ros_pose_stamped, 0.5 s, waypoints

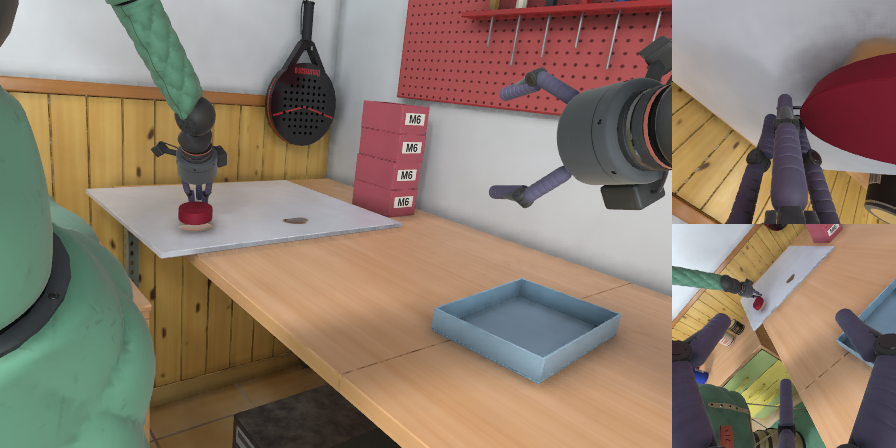R 540 -154 291, 28 93 -23, 95 -31 -9, 102. L 503 624 53, 25 51 -82, -35 -74 -57, 18. Camera 61 -475 336, 59 77 -26, 81 -58 9
right_pose: {position: {x: 0.5399, y: -0.1544, z: 0.2907}, orientation: {x: -0.651, y: -0.438, z: -0.480, w: 0.393}}
right_gripper: {position: 0.1020}
left_pose: {position: {x: 0.5030, y: 0.6244, z: 0.0526}, orientation: {x: -0.930, y: 0.212, z: -0.068, w: 0.292}}
left_gripper: {position: 0.0181}

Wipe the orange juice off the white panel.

right_pose: {position: {x: 0.5402, y: -0.1546, z: 0.2906}, orientation: {x: -0.651, y: -0.438, z: -0.480, w: 0.393}}
left_pose: {position: {x: 0.5144, y: 0.6161, z: 0.0306}, orientation: {x: -0.930, y: 0.212, z: -0.069, w: 0.292}}
left_gripper: {position: 0.0128}
